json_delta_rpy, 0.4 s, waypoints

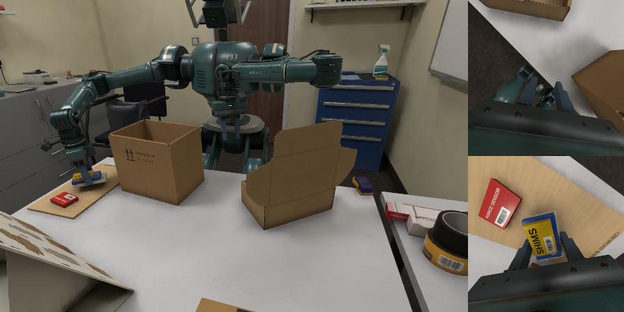R 503 -348 45, -5 7 -100, -78 -62 -1, 55. L 308 104 158, 13 8 -99, 55 -84 0, 34. Base. Camera 1103 340 478, -87 -25 -43, -26 96 -2

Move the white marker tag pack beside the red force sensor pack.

{"right": {"position": {"x": 64.4, "y": -26.3, "z": 28.2}, "rotation": {"roll": -0.1, "pitch": 0.1, "yaw": 14.7}, "grip": 0.47}, "left": {"position": {"x": -0.2, "y": 0.2, "z": 0.1}}, "base": {"forward": 0.0, "left": 0.2, "turn_left": 0.0}}
